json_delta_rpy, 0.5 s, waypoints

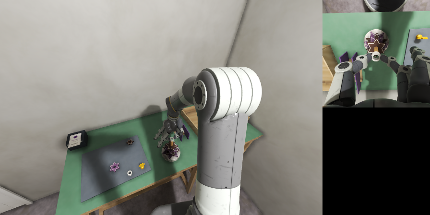R 524 0 183, 0 0 -100, -17 99 0, 22, tips 0 -25 176, 30 99 175, 0 21 178, -30 104 173. Base. Camera 25 144 853, 77 -11 -63, -15 -99 0

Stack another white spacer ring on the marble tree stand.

{"arm": {"position": {"x": -1.0, "y": 0.1, "z": -22.4}, "rotation": {"roll": 0.0, "pitch": -0.1, "yaw": 0.0}, "grip": 0.05, "thumb": {"thumb_x": 0.0, "thumb_y": 5.0, "thumb_z": -1.2}, "index": {"index_x": 0.0, "index_y": -0.3, "index_z": 0.2}, "middle": {"middle_x": 0.0, "middle_y": -7.2, "middle_z": -2.6}, "ring": {"ring_x": 0.0, "ring_y": 6.1, "ring_z": -4.9}}, "base": {"forward": 0.2, "left": 0.0, "turn_left": 0.0}}
